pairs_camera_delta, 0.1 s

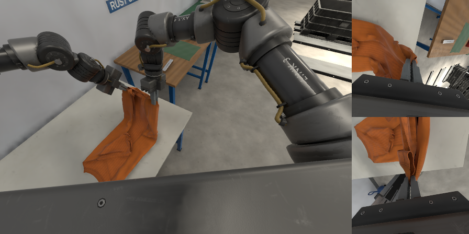R -98 -72 575, -8 75 65, 51 -53 68, 5. L -262 -148 624, 26 10 96, 46 -89 -3, 3. Base. Head -5 58. Camera 733, 0 -53 -85

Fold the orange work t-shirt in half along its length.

R: position x=+1 y=+1 z=-1 rotation rx=-0.1 ry=+0.0 rz=+0.0 grip=-3 | L: position x=+1 y=+0 z=+0 rotation rx=+0.1 ry=+0.0 rz=+0.0 grip=-2 | base forward=+0 left=+0 turn_left=+0.1
